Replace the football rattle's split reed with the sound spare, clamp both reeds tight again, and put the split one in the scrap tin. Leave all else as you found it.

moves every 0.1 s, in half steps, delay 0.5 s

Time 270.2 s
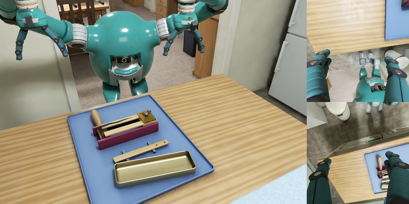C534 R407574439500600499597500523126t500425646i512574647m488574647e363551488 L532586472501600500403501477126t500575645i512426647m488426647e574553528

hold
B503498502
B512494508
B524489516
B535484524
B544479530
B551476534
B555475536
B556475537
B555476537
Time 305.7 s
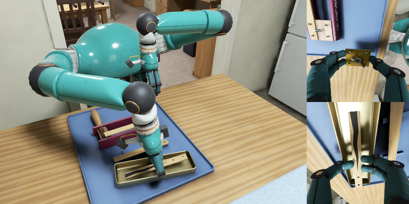C534 R504625360518598505478499598014t500483630i512514630m488514630e429575393 L498610438500600499457501590053t500535645i512465647m488465646e563560472

Rt500499500
Lt500489499i500510498
hold
Rt500501500
hold
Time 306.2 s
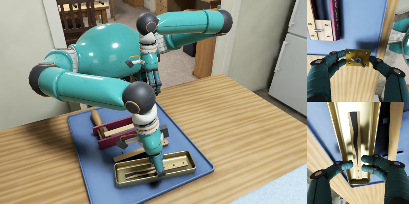C534 R504625360518598505478499598019t500480630i512516631m488516631e429575393 L498610438500600499457501590053t500535645i512465647m488465646e563560471

hold
R498498501
R494492502498500505500
R492486507496500512500
R492486524496500518500
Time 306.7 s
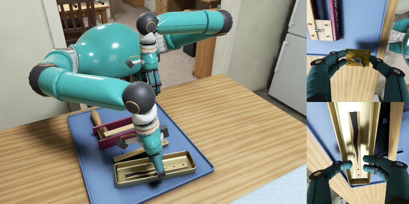C534 R504625360518598505478499598020t500480630i512518631m488518631e429575393 L498610438500600499457501590053t500536646i512465646m488465646e563560471

R491492535497500520500
R492502532496500518500
R496510525496500514500
R498518513
R500520500
R501516485
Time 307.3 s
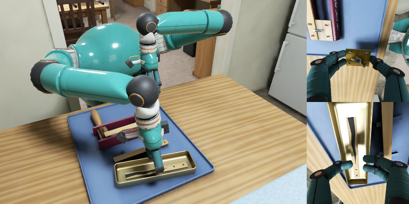C534 R502622363508600502478500598020t500481630i512518631m488518631e431572394 L498610438500600499457501590053t500536646i512465646m488465646e563560472

R505506477
R505496479
R504488486
R501474497
R495464510500498500500
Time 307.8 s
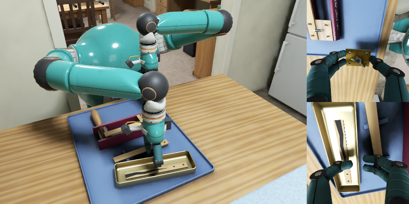C534 R501626367500600500478500598020t500481630i512518631m488518631e433573395 L498610438501600499457501590053t500536646i512465646m488465646e563560471

R488472525500492500500
R479486537500484500500
R470494549500476500500
R467496556500474500500
R472498546500480500500
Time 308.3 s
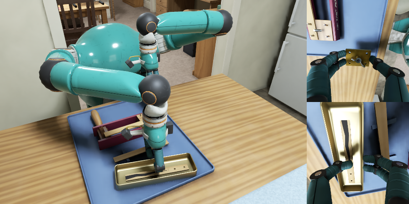C534 R502622363500600501478500598021t500481630i512519631m488518631e435571396 L498610438501600499457501590053t500536646i512465646m488465646e563560471

R481500530503486501500
R492500513
hold
R500500500500500500500
hold
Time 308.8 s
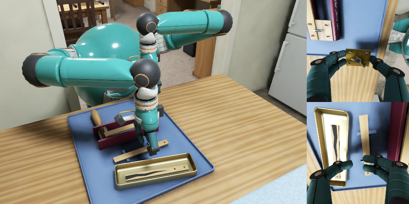C534 R495619375501600500461501592021t500481630i512519631m488518631e422568394 L498610438500600499457501590053t500536646i512465646m488465646e563560472

hold
R499510498
R499520498
R499524498
R500524500e499504498
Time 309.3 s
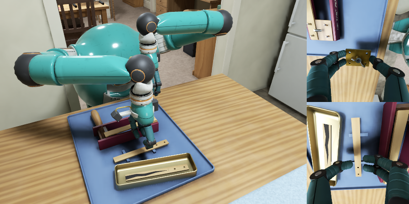C534 R494619378500600500457500590021t500481630i512519631m488518631e421568394 L498610438500600499457501590053t500536646i512465646m488465646e563560472

R500524500498500501500e497504499
R500522500e499506498
R500520500e499506498
R500516500
hold
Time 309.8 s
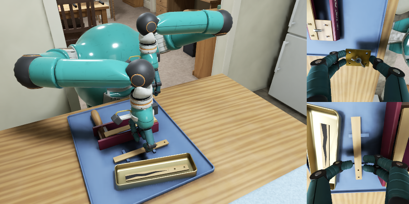C534 R493623378500600500457500590021t500481630i512519631m488518631e420569393 L498610438500600499457501590053t500536646i512465646m488465646e563560472

R500502500
hold
hold
Rt500505500i500495500m500495500
hold
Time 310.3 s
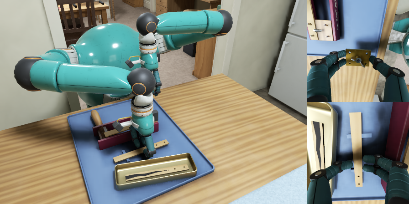C534 R493628378500600500457500590021t500481630i512519631m488518631e420571393 L498610438501600499457501590053t500536646i512465646m488465646e563560471

Ri500495500m500495500
Rt500501500i500495500m500495500
Rt500500499i500499499m500498499
Rt500503497i500497498m500497498
Rt500506496i500496497m500496497
hold
Rt500507496i500495497m500495497
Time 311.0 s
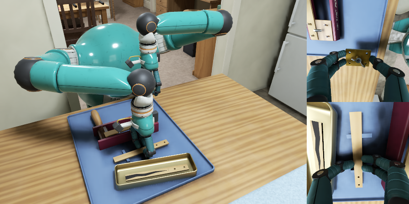C534 R493628378500600500457500590014t500484630i512515631m488515631e420571393 L498610438501600499457501590053t500536646i512465646m488465646e563560471

hold
hold
Ri500495498
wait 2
R500498500
R500490500
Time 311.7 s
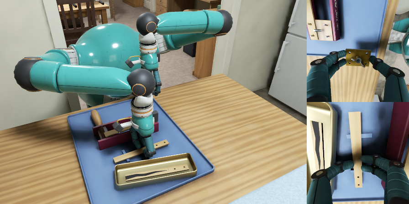C534 R493628378500600500457500590014t500483630i512514630m488514631e420571393 L498610438500600499457501590053t500536646i512465646m488465646e563560471

R500482500
R500476500
R500466500
R500454500
R499450503
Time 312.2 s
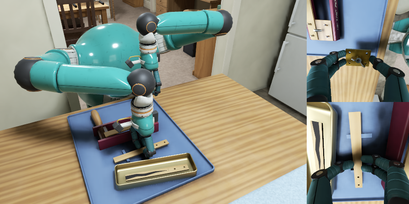C534 R493628378500600500457500590014t500483630i512514631m488514631e420570393 L498610438500600499457501590053t500536646i512465646m488465646e563560471

R498452505
R493462515
R484478533
R474490554
R465498569
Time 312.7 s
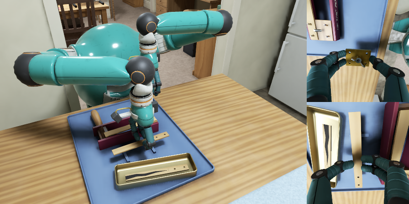C534 R493617378500600500457500590014t500483630i512514631m488514631e421567394 L498610438500600499457501590053t500536646i512465646m488465646e563560471

R460500580502502499500e453486504
R460500580e458484506
R466502567e468490505
R477506548e478494504
R487510530
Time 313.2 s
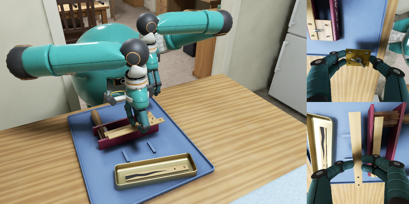C534 R488612389500600499457501590014t500483630i512514631m488514631e414563395 L498610438500600499457501590053t500536646i512465646m488465646e563560472

R493514515
R496514506
hold
hold
hold
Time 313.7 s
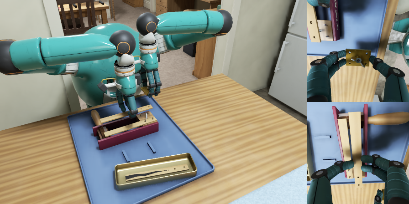C534 R480613405500600500458500591014t500483630i512514631m488514631e406560396 L498610438500600499457501590053t500536646i512465646m488465646e563560472

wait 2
R501506502
R501512502499498498500
R500512500
R500510500
R500510500
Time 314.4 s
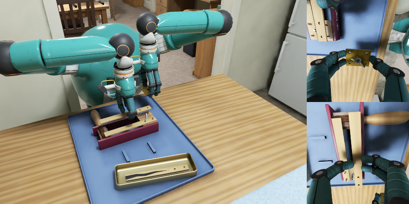C534 R480615406500600500458500591014t500483630i512514631m488514631e406561396 L498610438500600499457501590053t500536646i512465646m488465646e563560471

R500510500
R500508500
R500508500
R500510500
R500508500
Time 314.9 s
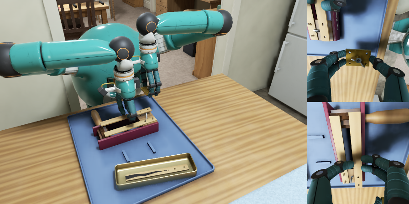C534 R480618406501600500457500590014t500483630i512514631m488514631e405562396 L498610438500600499457501590053t500536646i512465646m488465646e563560471

R500504500
hold
hold
Rt500506497i500496498m500496498
Rt500502499i500499499m500499499
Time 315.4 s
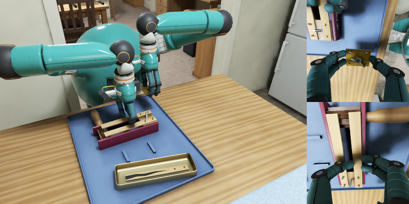C534 R480620406501600500457500590014t500483630i512514631m488514631e406563395 L498610438500600499457501590053t500536646i512465646m488465646e563560471

Rt500499500i500501500m500501500
Rt500497500i500502500m500502500
Rt500496500i500504500m500504500
Rt500497500
Rt500499500
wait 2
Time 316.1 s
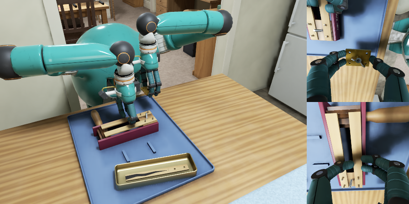C534 R480620406501600500457500590015t500483630i512515631m488515630e405563395 L498610438500600499457501590053t500536646i512465646m488465646e563560471

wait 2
Lt500488497m500508499
R500498500
R500490500
R500478500
R497470497
R491468493501500497500
R480472484507500489500
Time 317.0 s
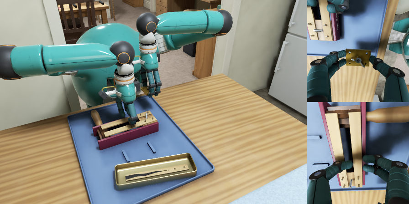C534 R480620406501600500457500590021t500480630i512518631m488518631e406563395 L498610438500600499457501590053t500535646i512465646m488465646e563560471

R471480476512500479500
R462486469513502472500
R458488464515502469500
R455490463515500469500
R458490464515500471500
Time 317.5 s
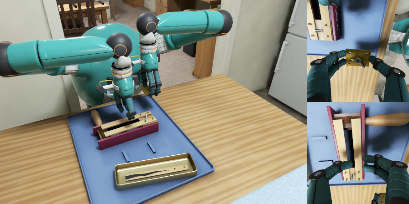C534 R478613404505600502457500590021t500480630i512518631m488518631e401562396 L498610438500600499457501590053t500535646i512465646m488465647e563560472

R467492473511500477500
R479494482505500485500
R490496491502500493500
R497500497501500497500
R500500500
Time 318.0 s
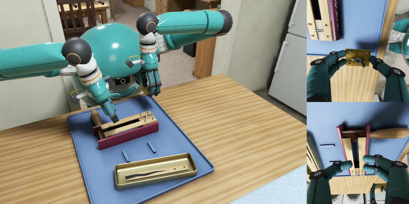C534 R467609395532594515457500590021t500480630i512518631m488518631e377570400 L498610438500600499457501590053t500535645i512465646m488465647e563560472

hold
hold
hold
hold
R501500502
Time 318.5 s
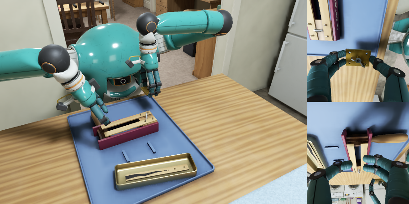C534 R464609393539591518457501590021t500480630i512518631m488518631e371572403 L498610438500600499457501590053t500535645i512465646m488465647e563560472

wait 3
Rt500498502i500502502m500502502
Rt500487511i500514511m500514511
Rt500469517i500534517m500534517
Rt500452514i500544515m500544515
Rt500461507i500539507m500539507
Rt500473499i500523500m500523500
Rt500488498i500514498m500514498
Rt500494498i500507498
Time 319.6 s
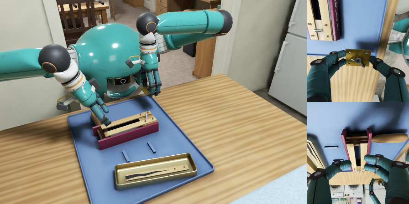C534 R464608393539591518457501590045t500469640i512531641m488531641e372572402 L498610438500600499457501590053t500535645i512465646m488465647e563560471

hold
R503504501t500507500i500494500m500493500 L499500498t500483496i500513498m500513498
R503514503t500512500i500489500m500488500 L502500493t500473492i500521495m500520495
R506526506501502502500t500512500i500489500e500498500 L504500486t500471491i500523495m500522495
R512536509t500510499i500490499m500491499 L503500478t500471490i500524494m500523494
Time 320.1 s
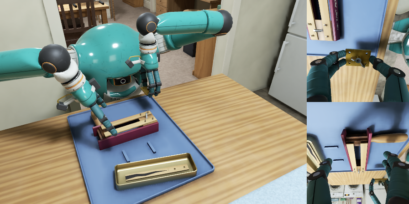C534 R464608393539591518457501590126t500426646i512573647m488573647e372572402 L498610438500600499457501590053t500535645i512465646m488465647e563560471

R514542510500502500500t500507499i500490499m500490499 L503500473t500471491
R516544509t500505500i500489500m500489500 L506500468
R515538507t500505500i500488500m500489500 L506500468
R513532506t500506500i500488500m500488500 L506500468498500501500
R508522506t500507500i500488500m500488500 L504500469
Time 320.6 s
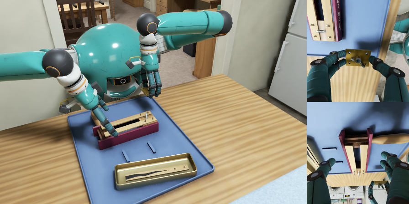C534 R466614394538591518458500591106t500438646i512561647m488561647e372572402 L498610435500600499457501590052t500534645i512466646m488465646e563561470

R503510503t500508500i500495500m500490500 L504502469
Rt500509500i500495500m500495500 L506502468
Rt500502500i500499500m500499500 L506500468
Rt500506500i500492499m500493499 L504500469e488500491
Rt500517499i500484498m500484498 L504500469e487496492
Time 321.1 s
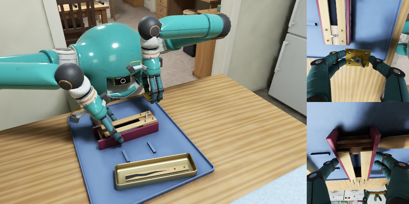C534 R470623396538591517459500591080t500447645i512544647m488545647e374574400 L499610426500600499457501590052t500534645i512466646m488465646e561563468

Rt500529497i500476496m500476496 L506500468
L506500468
Rt500532495i500475495m500474495 L505500473
L503500480
L500500489
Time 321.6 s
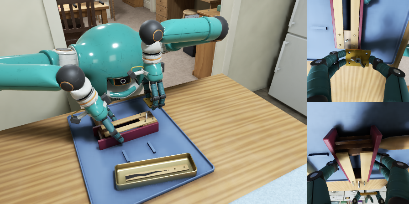C534 R470623397538591517459500591073t500450645i512541646m488541646e374574400 L501611417500600499457501590052t500534645i512466646m488465646e558563465

L501500496
hold
R500502500
R500504500
R500506500
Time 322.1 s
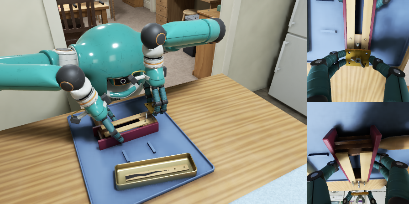C534 R470623397538591517459500591071t500451645i512540646m488540646e374574400 L502611411500600499457501590052t500534645i512466646m488465646e555564462

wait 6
L495500498
L490502495
L484504491
L480504490500498500500
L480504490
L482506491
L487506494
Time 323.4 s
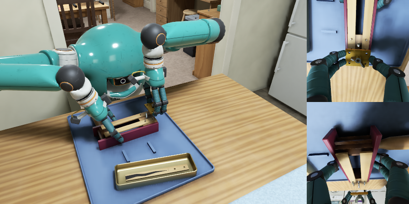C534 R470624396539591517459500591071t500451645i512540646m488540646e374574400 L501611411500600499457501590052t500534645i512466646m488465646e554565462

L494506496
L499508498
L501508497
L502508499
L502506499
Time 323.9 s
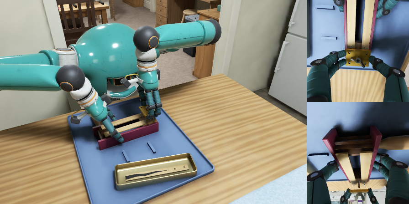C534 R470624396539591517459500591071t500451645i512540646m488540646e374574400 L496612408500600499457501590052t500534645i512466646m488465646e550565459

L502506499
L499506498
L499506498
hold
L502500499
